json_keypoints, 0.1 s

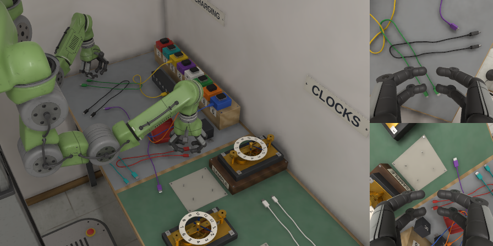R 502 -197 946, 0 1 -100, -82 57 1, 21, tips 18 -18 131, 18 18 131, -18 18 130, -18 -18 130. L 400 453 891, 5 -15 -99, -94 -34 0, 16, tips 19 16 130, 18 -16 131, -18 -16 131, -18 16 131. Base. Camera 16 -1043 1966, 36 64 -68, 87 -49 -1
{"right": {"points": [502.3, -198.2, 1065.9, 518.8, -208.7, 945.7, 485.4, -185.5, 946.0], "thumb": [18.4, -18.4, 130.8], "index": [18.4, 18.3, 130.6], "middle": [-18.4, 18.1, 130.4], "ring": [-18.4, -18.1, 130.4]}, "left": {"points": [393.9, 471.3, 1009.4, 383.4, 447.3, 890.9, 417.0, 459.4, 890.9], "thumb": [18.7, 15.7, 130.5], "index": [18.4, -16.0, 130.7], "middle": [-18.4, -16.3, 130.6], "ring": [-18.4, 16.3, 130.7]}, "base": [0.0, 0.0, 0.000]}

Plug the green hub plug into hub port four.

{"right": {"points": [502.4, -198.0, 1065.9, 518.9, -208.4, 945.8, 485.5, -185.3, 946.0], "thumb": [18.4, -18.3, 130.8], "index": [18.4, 18.4, 130.6], "middle": [-18.4, 18.0, 130.5], "ring": [-18.4, -18.1, 130.5]}, "left": {"points": [369.7, 509.1, 990.0, 364.0, 484.0, 871.4, 394.1, 503.5, 871.3], "thumb": [18.7, 15.6, 130.5], "index": [18.4, -16.3, 130.5], "middle": [-18.4, -17.0, 130.4], "ring": [-18.4, 16.9, 130.5]}}
